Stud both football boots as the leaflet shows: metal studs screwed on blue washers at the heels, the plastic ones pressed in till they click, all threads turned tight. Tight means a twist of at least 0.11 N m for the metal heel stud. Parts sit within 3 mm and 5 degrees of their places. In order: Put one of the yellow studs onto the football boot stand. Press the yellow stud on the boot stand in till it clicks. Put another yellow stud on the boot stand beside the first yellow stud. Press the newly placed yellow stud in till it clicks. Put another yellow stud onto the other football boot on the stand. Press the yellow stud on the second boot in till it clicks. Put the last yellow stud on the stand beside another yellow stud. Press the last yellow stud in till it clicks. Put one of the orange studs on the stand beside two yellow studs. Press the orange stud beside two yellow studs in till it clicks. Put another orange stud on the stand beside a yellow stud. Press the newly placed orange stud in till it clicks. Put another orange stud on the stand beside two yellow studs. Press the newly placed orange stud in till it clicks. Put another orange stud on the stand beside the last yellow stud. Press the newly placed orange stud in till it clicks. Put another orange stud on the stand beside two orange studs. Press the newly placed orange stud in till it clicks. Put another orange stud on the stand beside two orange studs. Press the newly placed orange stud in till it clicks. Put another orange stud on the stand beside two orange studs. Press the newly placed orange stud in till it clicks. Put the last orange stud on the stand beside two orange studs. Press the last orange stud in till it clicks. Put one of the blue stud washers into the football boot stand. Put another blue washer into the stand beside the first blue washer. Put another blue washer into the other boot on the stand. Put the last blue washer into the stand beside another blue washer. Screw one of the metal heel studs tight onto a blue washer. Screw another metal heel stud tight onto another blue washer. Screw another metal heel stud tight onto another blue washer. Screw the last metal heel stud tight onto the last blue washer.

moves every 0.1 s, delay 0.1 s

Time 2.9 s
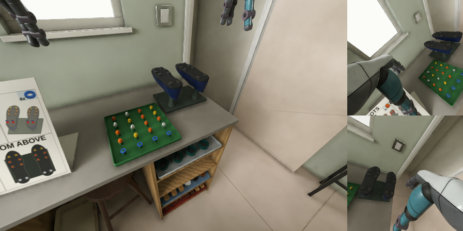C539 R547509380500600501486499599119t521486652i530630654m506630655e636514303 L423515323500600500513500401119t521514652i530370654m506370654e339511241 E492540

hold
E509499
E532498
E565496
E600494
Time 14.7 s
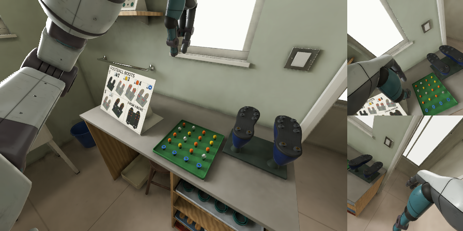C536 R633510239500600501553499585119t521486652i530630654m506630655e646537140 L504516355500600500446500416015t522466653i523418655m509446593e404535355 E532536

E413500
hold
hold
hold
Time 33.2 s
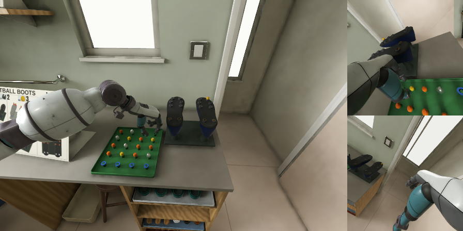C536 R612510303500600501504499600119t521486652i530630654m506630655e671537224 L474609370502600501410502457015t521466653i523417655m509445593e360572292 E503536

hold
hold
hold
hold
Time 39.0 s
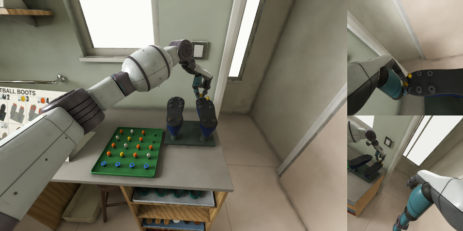C536 R612510303500600501504499600119t521486652i530630654m506630655e671537224 L536582414501600501410502457002t521457653i524426654m509444579e429555332 E503536

hold
Li501507498
hold
hold
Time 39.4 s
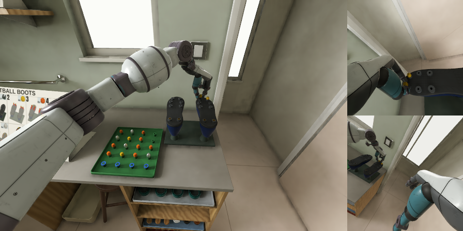C536 R612510303500600501504499600119t521486652i530630654m506630655e671537224 L536582414501600501410502457003t521457653i524425655m509444579e429556332 E503536

L500502499
L500504498
L500505499
L500504500
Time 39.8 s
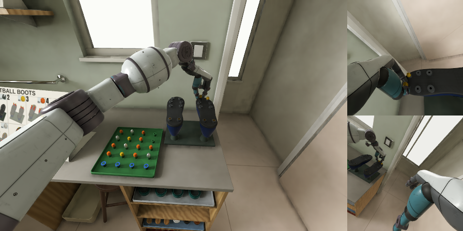C536 R612510303500600501504499600119t521486652i530630654m506630655e671537224 L536583413501600501410502457003t521458653i524426654m509444579e428556332 E503536

L500504500
L500504500
hold
hold
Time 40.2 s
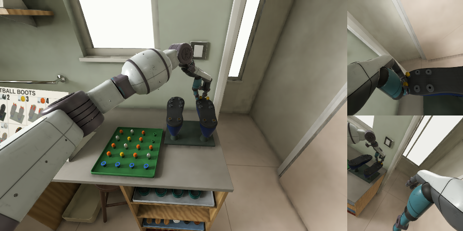C536 R612510303500600501504499600119t521486652i530630654m506630655e671537224 L536585413502600501410502457003t521458653i524426654m509444579e428557332 E503536

Lt502492498i501508498
Lt502493498i501506498
Lt501495499i501505499
Lt500498500i500502500
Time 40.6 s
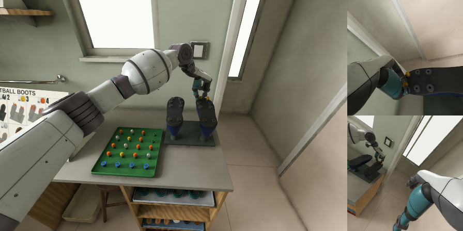C536 R612510303500600501504499600119t521486652i530630654m506630655e671537224 L536585413502600501410502457002t521457653i524426654m509444579e428557332 E503536

Lt500501500i499500500
Lt500501500i500500499
Lt500501500i500499500
Lt500501500i500499500
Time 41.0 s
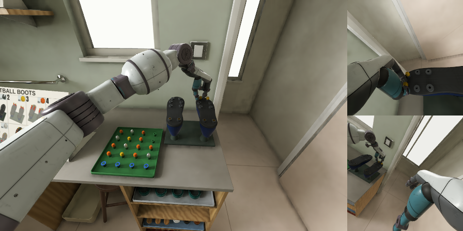C536 R612510303500600501504499600119t521486652i530630654m506630655e671537224 L536585413502600501410502457005t521459653i524424655m509444579e428557332 E503536

Lt500504500i500497500
Lt500505500
hold
Lt500503500i499500500
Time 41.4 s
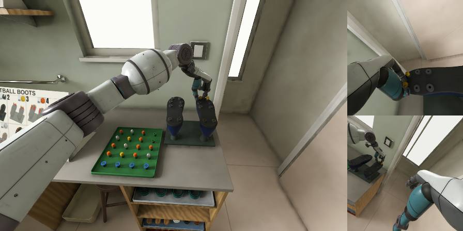C536 R612510303500600501504499600119t521486652i530630654m506630655e671537224 L536585413502600501410502457007t521460653i524422655m509444579e428557332 E503536

Lm500501502
hold
L501499500
L501495500e500494501
L500490500m500500502e499491501
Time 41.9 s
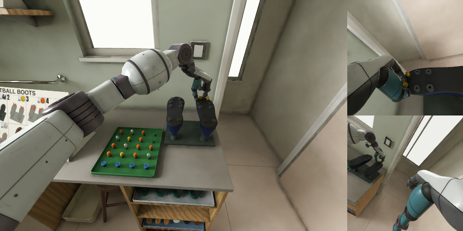C536 R612510303500600501504499600119t521486652i530630654m506630655e671537224 L536585413502600501410502457011t521464653i523421655m509445580e428557332 E503536

L500487501i500499500m500503505
L501488502m500501508
L502492502
Lm499499505
